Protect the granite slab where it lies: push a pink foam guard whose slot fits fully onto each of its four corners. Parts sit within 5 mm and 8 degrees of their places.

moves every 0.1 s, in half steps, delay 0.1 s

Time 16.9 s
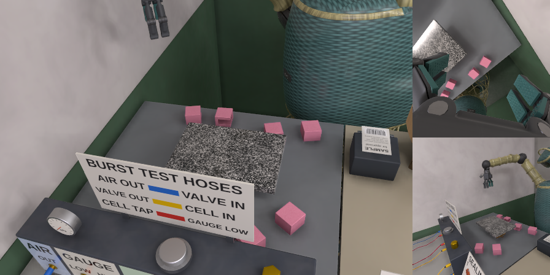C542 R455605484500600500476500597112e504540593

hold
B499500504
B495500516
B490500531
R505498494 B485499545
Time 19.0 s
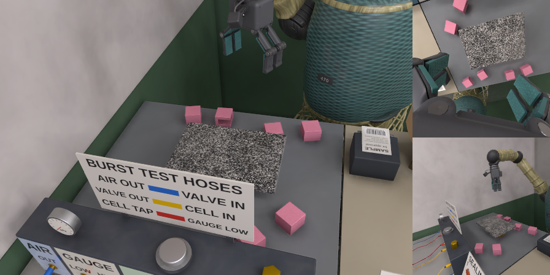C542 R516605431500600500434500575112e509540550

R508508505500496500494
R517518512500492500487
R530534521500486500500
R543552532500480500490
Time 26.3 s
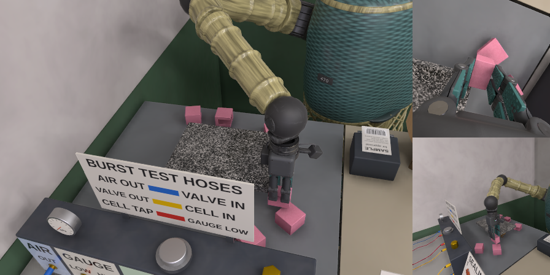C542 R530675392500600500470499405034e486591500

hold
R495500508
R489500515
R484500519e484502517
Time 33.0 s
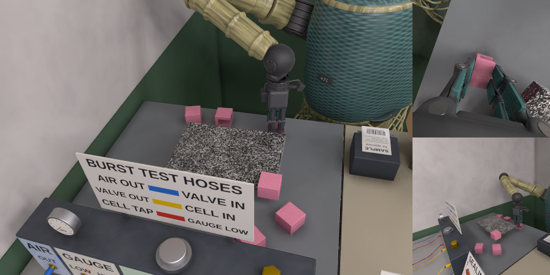C542 R539684468499600500490500401034e465585552

R535442487500566500500e545436492
R534464483500572500500e546442482
R528484479500572500500e545450474
R522496476500572498500e543458474
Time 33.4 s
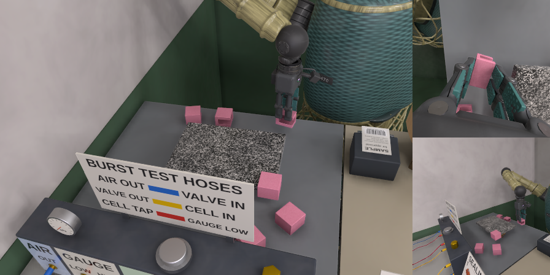C542 R547672466499600500444499417034e474571550

R519498474500572498500e545458474
R513500471500572500500e547458472
R509500467500572500500e547460474
R503500464500572500500e546464476
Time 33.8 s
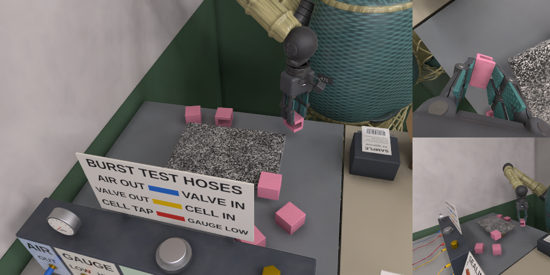C542 R551671460499600501408499460034e484561544

R498500462500570500500e547466474
R495504465498560500500e540472476
R495512471498550500500e532482477
R494518479500536500500e522490478
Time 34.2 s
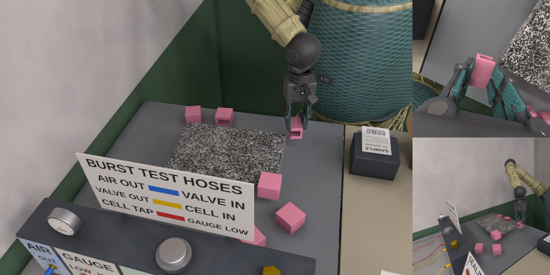C542 R551672452499600501401499510034e494554538

R495518485500520500500e514498481
R499512494e507500491
R500504500500502500500e502500498
Re500498500
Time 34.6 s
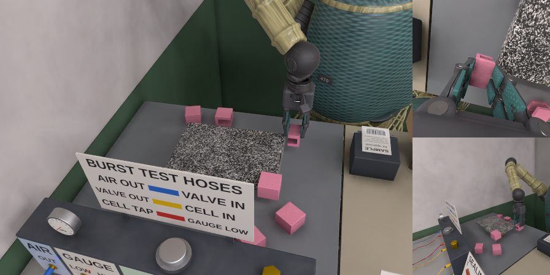C542 R550675448500600501404499529034e498553535

hold
hold
R502500500
hold
R504500500
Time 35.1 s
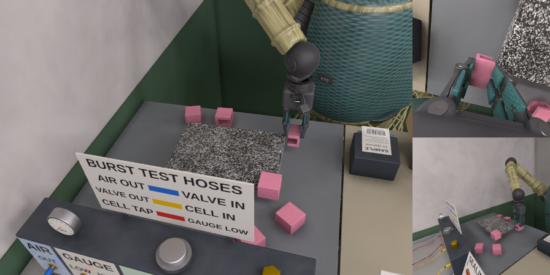C542 R550675449500600501404499529034e498553534

hold
hold
hold
R498500500
R494500499
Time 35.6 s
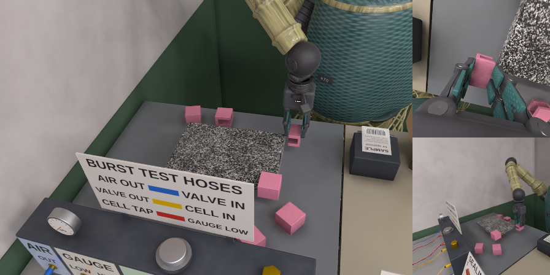C542 R550675449500600501404499529034e498553534

R490500497
R486498495
R482498494
R478500494e487508505
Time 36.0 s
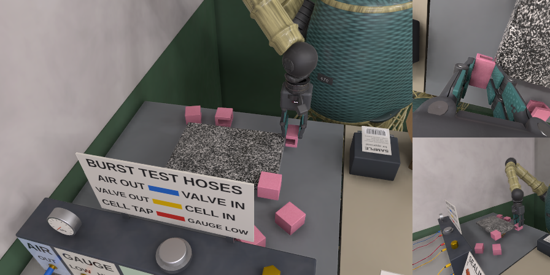C542 R547675448500600501404499529034e497553535

R477500492e487510505
R475500492e489508507
R477500492e491506505
R480500494e494504503
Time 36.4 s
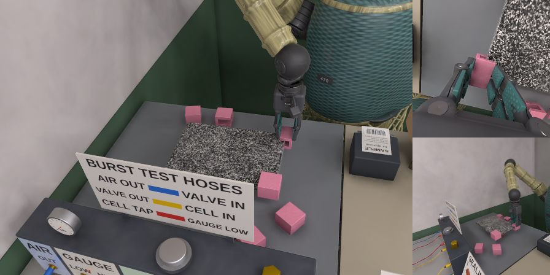C542 R543675446500600501404500529034e494555536

R486500495e496502502
R490500497498500502524e498500502
R492502497
R494502499
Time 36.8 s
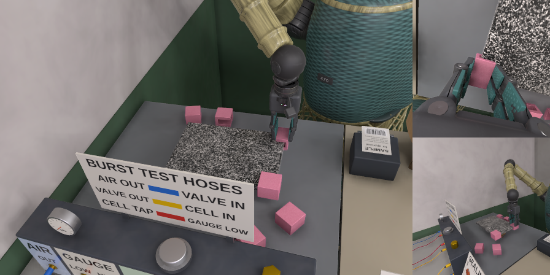C542 R540675446500600500404500529041e493556537

R492500497
R488500495
R486500495
R488500495
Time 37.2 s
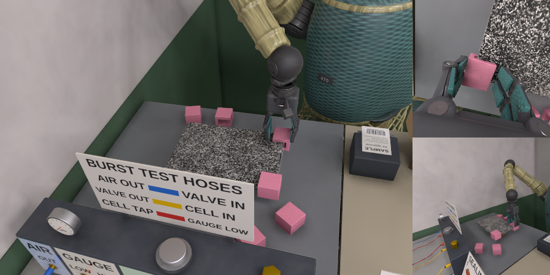C542 R538676445500600500404500529059e492556537

hold
hold
R500500498
R502500498
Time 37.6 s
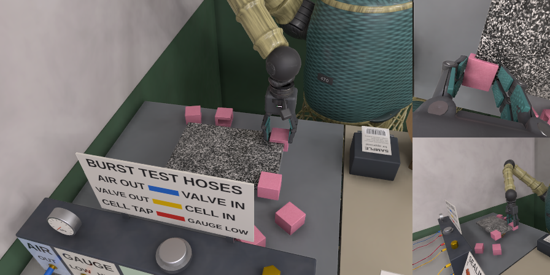C542 R537676445500600500404500529059e492557537

hold
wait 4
R498500502
hold
hold
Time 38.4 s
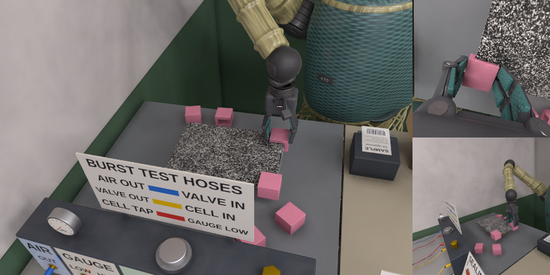C542 R537676444500600500404500529059e492557537

hold
R498488502502502500503
R495476506502504500504
R486468517500514502500e501486534
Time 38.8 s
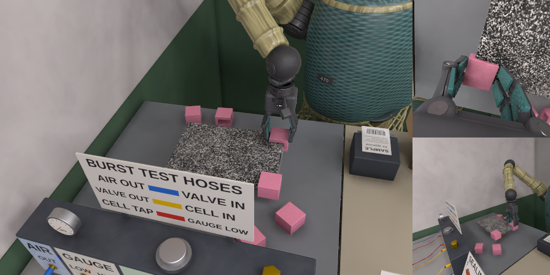C542 R537674445500600501405500530062e492556537

R475470532500528500500
R459484552500546500500
R443496569500560500505e509472579
R436498578500568500500e508474587
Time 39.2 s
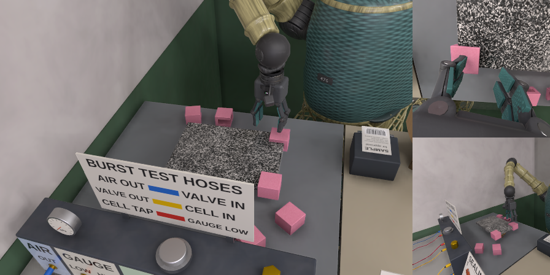C542 R530669454499600500416499555066e493552548

R434498582500570500500e516472588
R434500584502572500500e522474586
R434500584502572502503e524476585
R432506584502572502500e527478577
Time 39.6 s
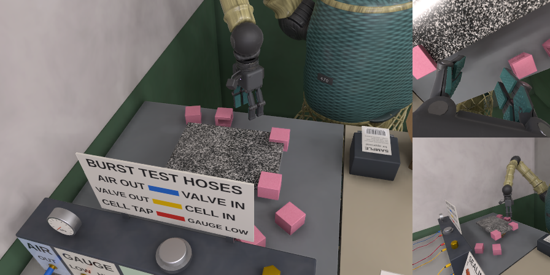C542 R515669472500600500457500590070e496546568

R432518582502570500500e528480563
R441536573502564500500e522486538
R450546560502554502500e517488516
R464540543502538502500e512492499
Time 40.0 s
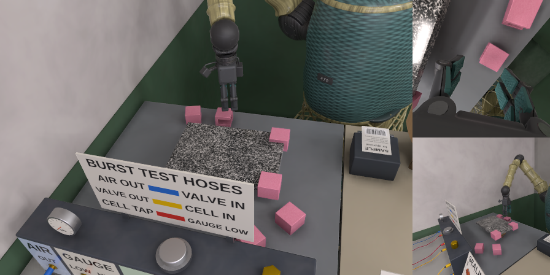C542 R501675489501600500507500600071e500543583

R479528526502522502500e507494493
R491514511502510502500
hold
hold
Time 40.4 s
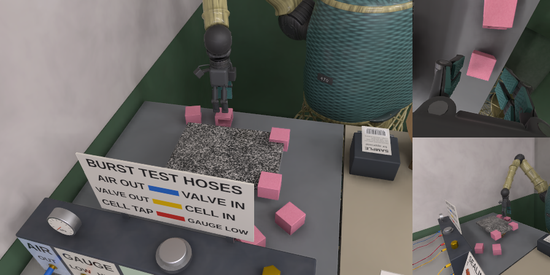C542 R497680494500600500522500597071e502542583

hold
R500520500
R500538500
R500544498
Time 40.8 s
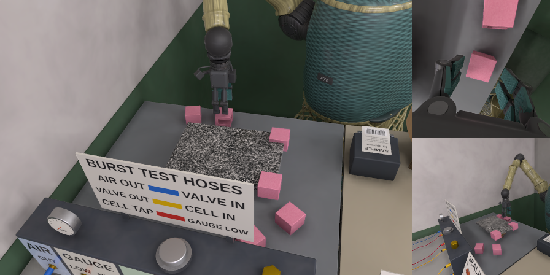C542 R497683495500600501522499597071e502542581

R502538498500500500489e489508469
R502526500e490508481
R500512500
R500504500
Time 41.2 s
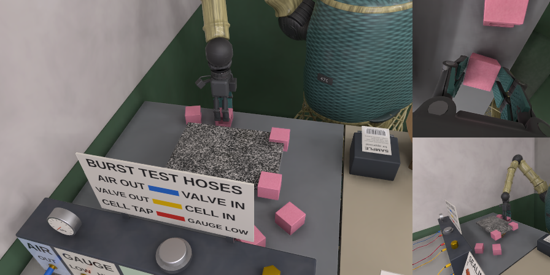C542 R497690494500600501522499598060e499544575

hold
hold
R500500500500500500473
hold
hold
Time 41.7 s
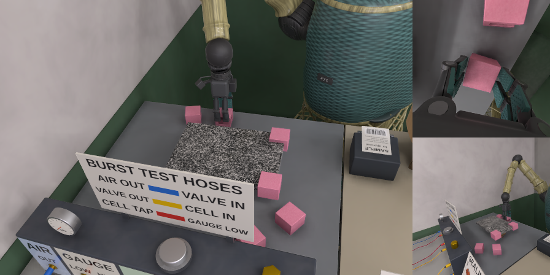C542 R497691494500600501522499598056e499544574

hold
hold
hold
hold
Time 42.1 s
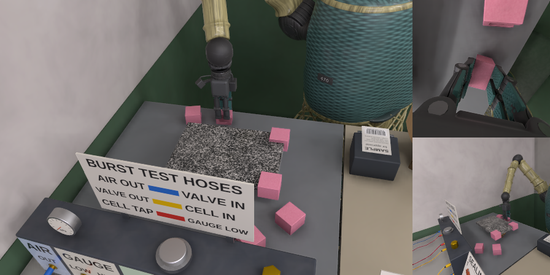C542 R497690494500600501522499598034e499544574

R498492500
R492476499
R476448504500502500500e503498555
R453426508e501502574
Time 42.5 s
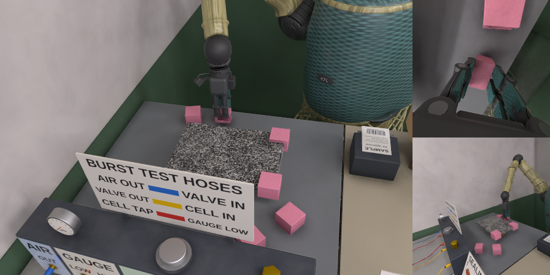C542 R496686494500600501522499597034e500543577

R429430503500504500500e494510566
R410444491500504500500e484516541
R404468473500504500500e474520502
R406488455500506500500e465522467
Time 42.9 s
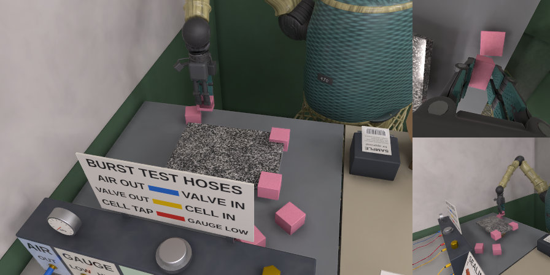C542 R479672494501600500525500597034e498545590

R421504442502506502500e465522444
R440512438502504502500
R463518450
R479520466
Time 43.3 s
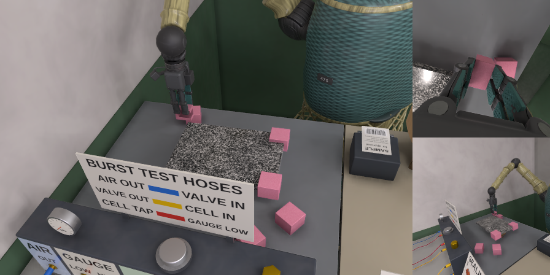C542 R463673482501600501528499596034e491551580

R492512483
hold
R502500500
hold
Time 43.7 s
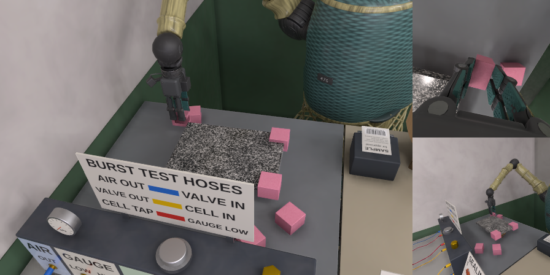C542 R461675479500600501528499596034e489552575

hold
R503500494
R505498490
R509498487500502500500
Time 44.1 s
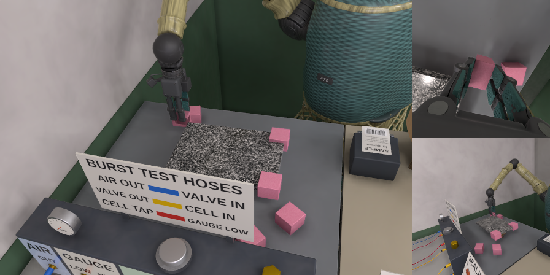C542 R461676478500600501528499596034e489552574

R513500485e499500490
R516500479
R518500476
R523500472
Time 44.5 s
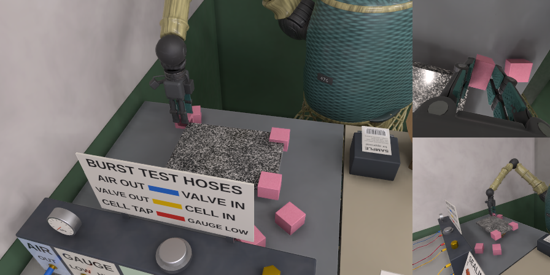C542 R464676475500600501529499596034e489552571

R525500470
R523500472
R518500476e501502486
R514500483
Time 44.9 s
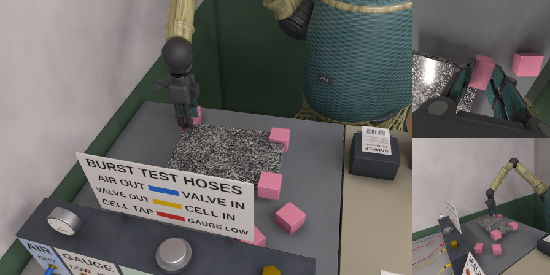C542 R469675469500600501529499596034e491550565

R509500491498500500524
R505500492
R503502492
R503502490
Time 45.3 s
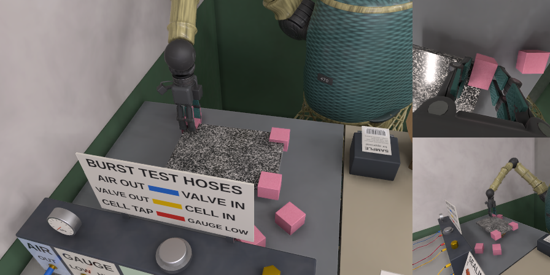C542 R470676467500600501529500596057e492550563

R505500486
R507500485
R507500485
hold
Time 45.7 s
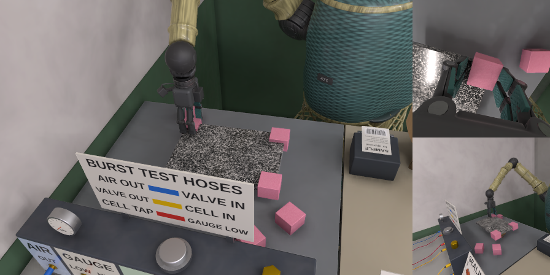C542 R471676464500600501529499596059e492551561

hold
R502498500
R502500502
hold
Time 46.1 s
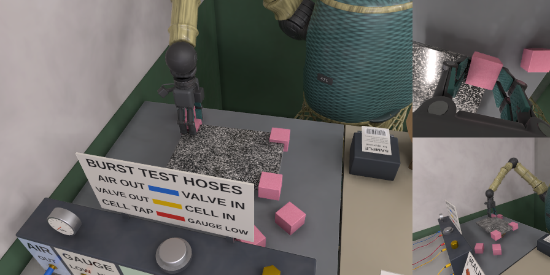C542 R471676464500600501529500596058e492551560

R502500500
hold
hold
R500484502500498500504
R499470508500498500507
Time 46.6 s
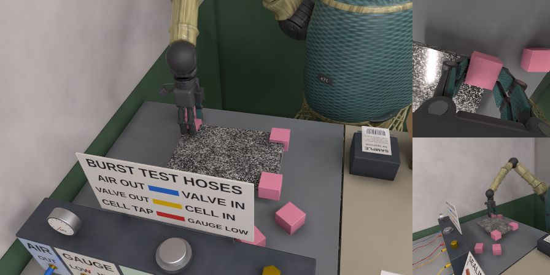C542 R472676464500600501529500596058e492550561

R499468530500494500500e500494546
R498476558500486500504e493498572
R493492590500478500500e491502596
R491508612500474500500e489512611
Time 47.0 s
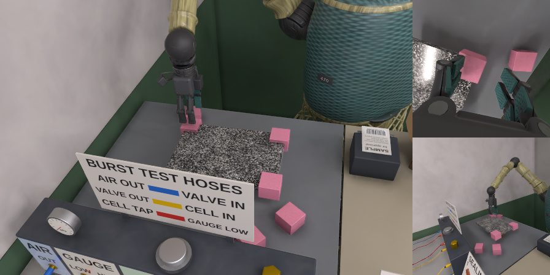C542 R471670473500600500521500598069e492549571

R493532614500474500500e486522607
R494548602502476500500e484526587
R495544572502484500500
R498532542502490500500
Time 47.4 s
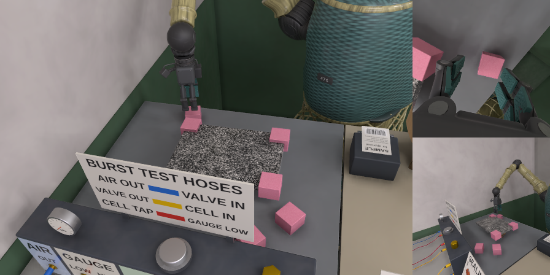C542 R470677497500600500503501600069e489553594

R500516520
hold
hold
hold
R500518498
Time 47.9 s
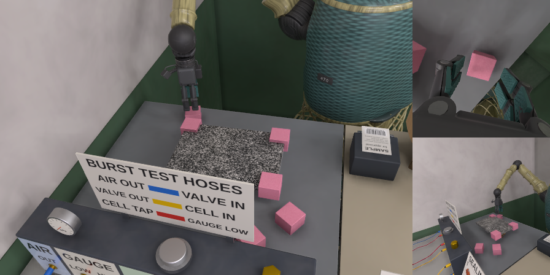C542 R469680501500600500500500600069e488555598

R500536500
R500542500e482514482
R500538500500500500490
R500526500
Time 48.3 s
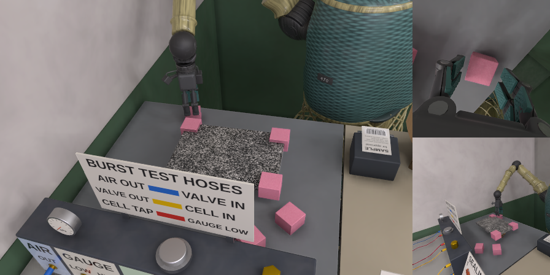C542 R469687501500600501500499600069e486556594

R502514498
hold
R500500500
R500500500500500500473
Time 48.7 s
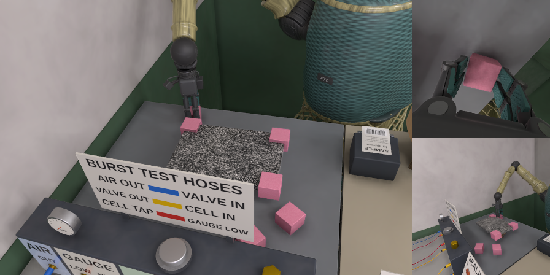C542 R469691500500600500500500600059e485557592

R500500500
hold
hold
hold
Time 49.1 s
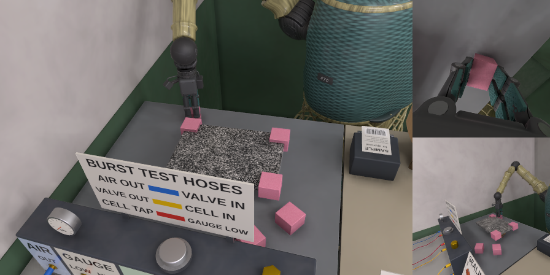C542 R469690501500600500500500600037e485557592

hold
R491502493
R482498482500502500500
R465494467500504500500e486510479
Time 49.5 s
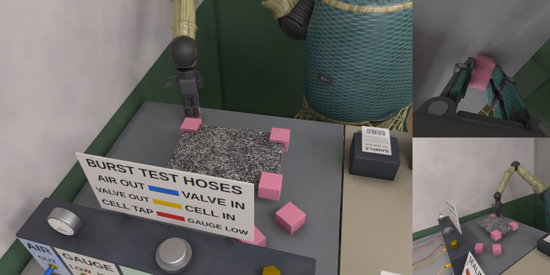C542 R469690500500600500500500600034e484557592

R450486451500506500500e481516468
R438482434500508500500e480516452
R433480421500508500500e480516438
R434478411500510500500e481516428
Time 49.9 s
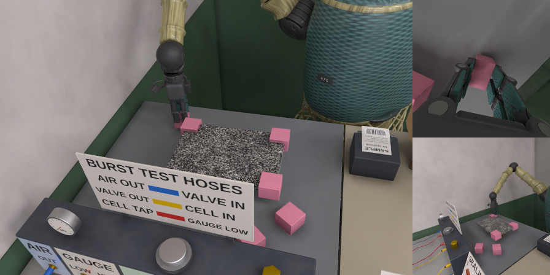C542 R458688490500600501504499600034e481560584

R441476406498510502500e485516422
R449476401498510502500e490516419
R457476399500510502500e494518415
R468476396500510502500e498518411
